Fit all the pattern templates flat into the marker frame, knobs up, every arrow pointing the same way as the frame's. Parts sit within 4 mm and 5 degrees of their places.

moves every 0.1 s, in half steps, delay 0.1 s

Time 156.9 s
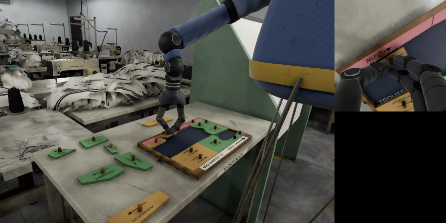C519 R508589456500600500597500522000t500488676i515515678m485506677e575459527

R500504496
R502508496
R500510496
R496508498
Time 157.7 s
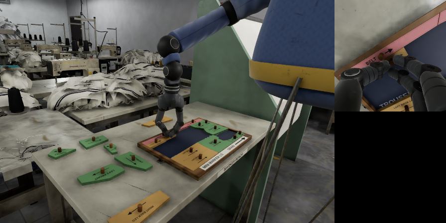C519 R507593456500600500598500522000t500488676i515515678m485506677e575462526

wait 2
Rt500502500i500497499
Rt500501500i500499500
Rt500499500i500501500m500501500
Rt500498500i500502500m500503500
Rt500496500i500503500m500504500
Rt500496500i500504500m500505500
Ri500503500m500506500
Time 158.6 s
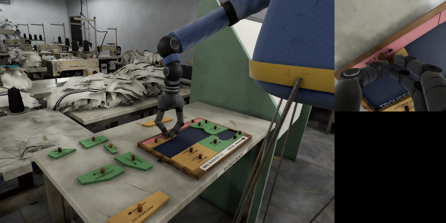C519 R507593456500600500598500522004t500486677i515517678m485508677e575462526

Rt500498500i500499500m500507501
R500496498t500496500i500501500m500508501
R500486498t500495500i500502500m500507501
R496470496m500505500
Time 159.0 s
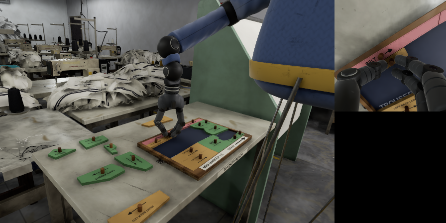C519 R507593456500600500598500522012t500482677i515518678m485515678e575462526

R485454489500496500500m500503500
R467446480500488500500e466466496
R440460466500480500500e437474484
R419478458500472500500e416486470
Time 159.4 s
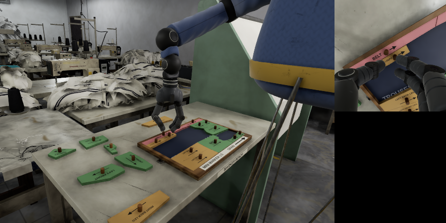C519 R503585454500600500597500526020t500478677i515521678m485520678e571457526

R409492452500470498500
R407496451502468500500
R409498452502468502500
R411498452500468502500
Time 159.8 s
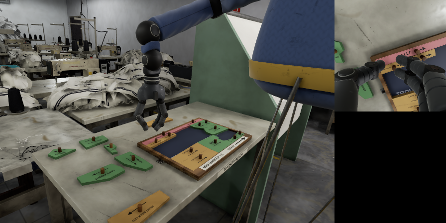C519 R484583445500600500589500546020t500478677i515521678m485520678e551455518

R409498452500470500500
R409500452500470500500
R411510454500470502500
R419520456500472502500e432504445
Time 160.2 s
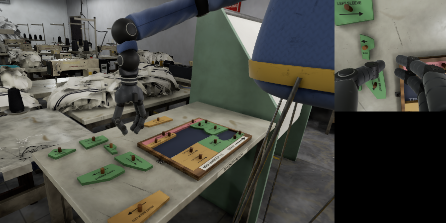C519 R465583435501600500576499565020t500478677i515521678m485520678e532455507

R444520468500480502500e453508459
R467514482500488502500
R489508491
hold
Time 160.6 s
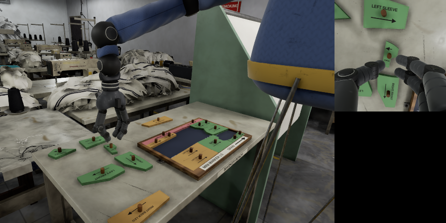C519 R451587429501600500564500577020t500478677i515521678m485520678e522457497

hold
hold
R500508498
R500518498t500504500i500496500m500496500
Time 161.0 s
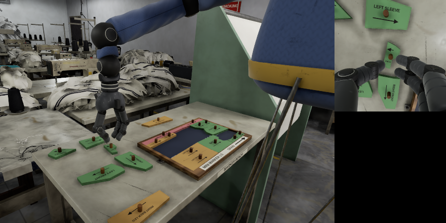C519 R451588428500600499564500577020t500478677i515521678m485520678e521457497

R500524498t500503499i500498499m500498499
R500526498t500503500i500497500m500497500
R500522498t500502499m500498499
R500516498t500503499i500498500m500497500
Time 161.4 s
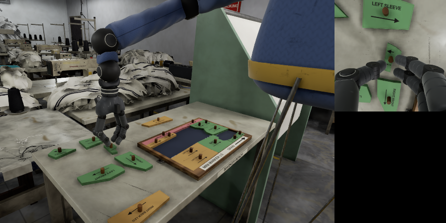C519 R451593429500600499564500577014t500481676i515518678m485518678e521460496

Rt500501500i500499500m500499500
Rt500503499i500498499m500498499
Rt500499500i500499500m500499500
Rt500502499i500497499m500498499
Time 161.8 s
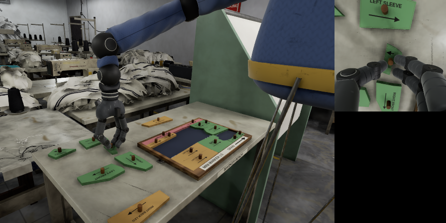C519 R451595429500600500564500577010t500484676i515516677m485515677e521462496

Rt500502501i500497501m500497501
Ri500496501m500497501
Rt500502501m500497501
Rt500499500i500499500m500495500
Rt500499500m500495500
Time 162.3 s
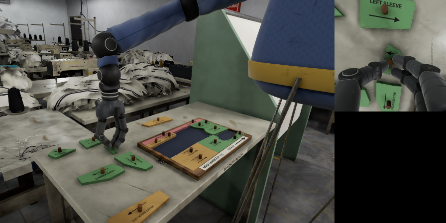C519 R451595429500600500564500577005t500485676i515514679m485512678e521462496

Rt500501500i500498499m500499500
Rt500505499i500495499m500499499
hold
Rm500499499
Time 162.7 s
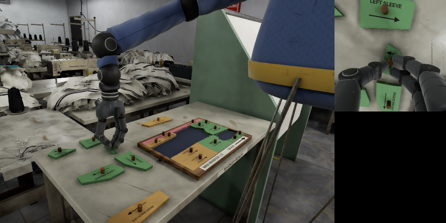C519 R451595429500600500564500577003t500485677i515513678m485509678e521462496

R500492496i500495498
R500486496m500499500
R500472498
R502462498
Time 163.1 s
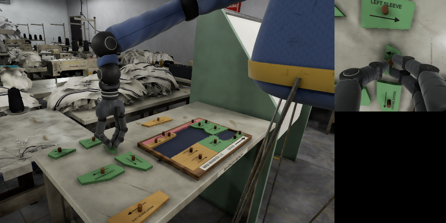C519 R451594428500600500564500577002t500486676i515513679m485508677e521461496

R502460498
R500466498
R500478498
hold
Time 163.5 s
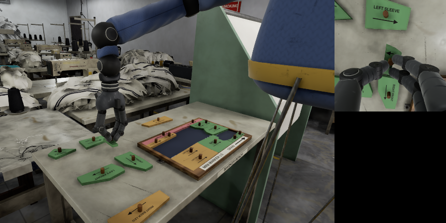C519 R451586429500600500564501577001t500486676i515513679m485508677e522457498

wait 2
R500498496
hold
R500498496
hold
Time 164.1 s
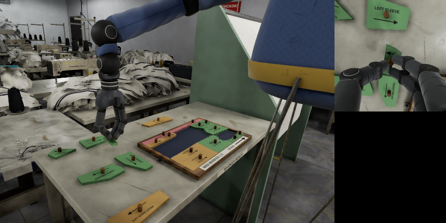C519 R451586428500600499564501577001t500486676i515513679m485507677e522456498

hold
R506486498502504500500
R514474501502510500500
R528472506500520500500
R541478509500530500500
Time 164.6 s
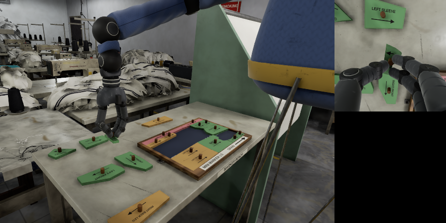C519 R453583429500600500568500573001t500486676i515513679m485507677e522455499

R547486511500536500500
R549494511500538500500e534504526
R549500511500538498500e524478524
R547498511500538498500e524474524
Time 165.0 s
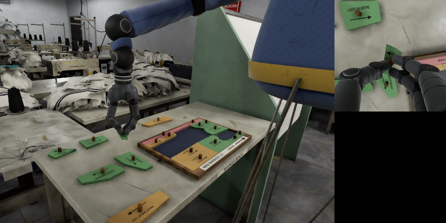C519 R463581432499600500585501552001t500486676i515513679m485507677e530455505

R547496511500538500500e532492524
R551498512500538500500
R549498513500538498500
R549498513500538498500
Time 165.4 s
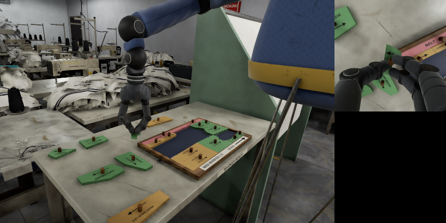C519 R474581435499600500597501526001t500486676i515513679m485507677e537452510

R549498511500538500500
R549498511500538500500
R549498511500538498500
R549498511500538498500
